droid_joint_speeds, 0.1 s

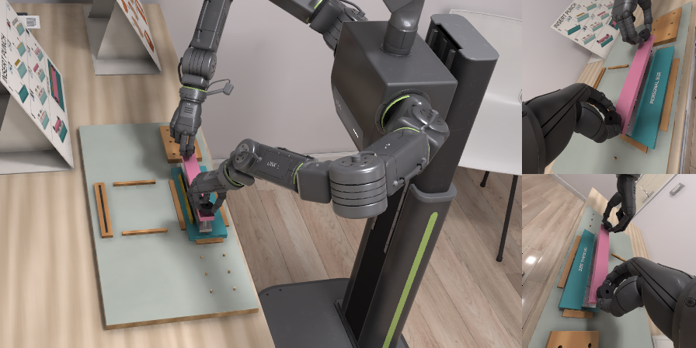R joints 118 40 -140 115 103 -18 -7, 464 -104 100, 1 -2 -100, 41 91 -2, 19, tips 14 22 104, 19 55 104, 5 53 103, -8 34 49, -18 34 44. L joints 109 46 -126 124 55 -39 59, 464 102 102, -1 1 -100, -79 61 1, 20, tips 12 -23 104, 20 -55 105, 5 -55 104, -8 -34 49, -18 -33 44. Torso joints 689. Base. Camera 826 1305 1208, -29 -73 -62, -96 26 14

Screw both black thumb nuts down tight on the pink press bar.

[-0.48, 0.43, 0.76, 0.28, -1.77, -1.05, 2.03, 0.95, 0.000, 0.000, 0.000, 0.000, 0.000, 0.000, 0.000, 0.000, 0.000, 0.000, 0.000, 0.000, 0.000, 0.000, 0.000, 0.20, -0.08, -0.28, -0.21, 0.97, 0.56, -1.45, 0.94, 0.000, 0.000, 0.000, 0.000, 0.000, 0.000, 0.000, 0.000, 0.000, -0.009, -0.009, -0.006, -0.002, -0.010, -0.008, -0.001, 0.000, 0.000, 0.00]
